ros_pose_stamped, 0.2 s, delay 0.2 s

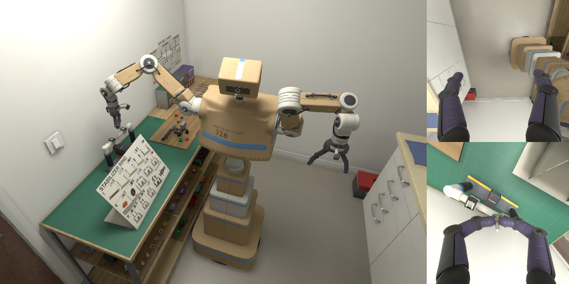R 167 -672 273, 0 0 -100, 89 47 0, 5, tips 0 -12 129, 0 10 130. L 222 454 385, 0 0 -100, 0 -100 0, 126, tips 0 75 146, 0 -74 147. Base. Camera 1105 237 1164, -72 -25 -65, -33 94 1
right_pose: {position: {x: 0.1669, y: -0.6717, z: 0.2734}, orientation: {x: 0.517, y: 0.856, z: -0.001, w: 0.002}}
right_gripper: {position: 0.0054}
right_thumb: {thumb_x: 0.0000, thumb_y: -0.0124, thumb_z: 0.1293}
right_index: {index_x: 0.0000, index_y: 0.0096, index_z: 0.1304}
left_pose: {position: {x: 0.2225, y: 0.4535, z: 0.3845}, orientation: {x: -1.000, y: 0.000, z: 0.001, w: 0.000}}
left_gripper: {position: 0.1261}
left_thumb: {thumb_x: 0.0000, thumb_y: 0.0745, thumb_z: 0.1460}
left_index: {index_x: 0.0000, index_y: -0.0741, index_z: 0.1465}
base: {forward: 0.0000, left: 0.0000, turn_left: 0.000}

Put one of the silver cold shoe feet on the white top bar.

right_pose: {position: {x: 0.2164, y: -0.6855, z: 0.2380}, orientation: {x: 0.715, y: 0.700, z: 0.002, w: 0.001}}
right_gripper: {position: 0.0000}
right_thumb: {thumb_x: 0.0000, thumb_y: -0.0053, thumb_z: 0.1251}
right_index: {index_x: 0.0000, index_y: -0.0032, index_z: 0.1230}
left_pose: {position: {x: 0.2234, y: 0.4537, z: 0.3845}, orientation: {x: -1.000, y: 0.000, z: 0.001, w: 0.000}}
base: {forward: 0.0001, left: -0.0002, turn_left: 0.000}
